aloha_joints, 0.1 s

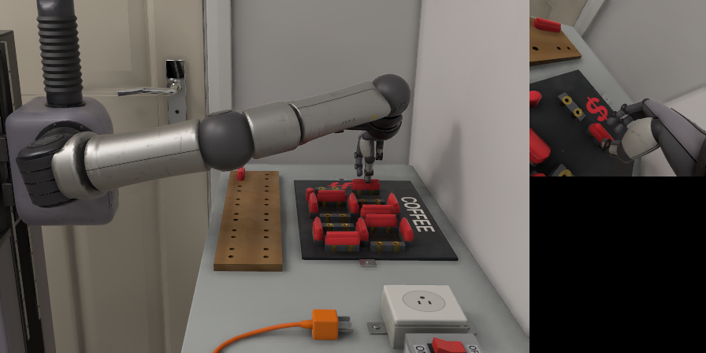R joints 104 17 83 46 -44 -76 -60, 597 9 34, 0 4 -100, 4 100 4, 18, tips 13 21 104, 23 52 104, 5 52 104, -9 36 47. Torso joints 601. Base. Camera 364 -1133 426, 3 94 -33, 100 -3 0
[1.815, 0.292, 1.447, 0.806, -0.776, -1.334, -1.052, 0.23, 0.013, 0.021, 0.104, 0.023, 0.052, 0.104, 0.005, 0.052, 0.104, -0.009, 0.036, 0.047, 0.601, 0.000, 0.000, 0.000]

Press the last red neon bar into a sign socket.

[1.905, 0.424, 1.408, 1.129, -0.832, -1.166, -0.765, 0.31, 0.013, 0.020, 0.105, 0.022, 0.058, 0.105, 0.005, 0.057, 0.105, -0.009, 0.035, 0.052, 0.601, 0.000, 0.000, 0.000]
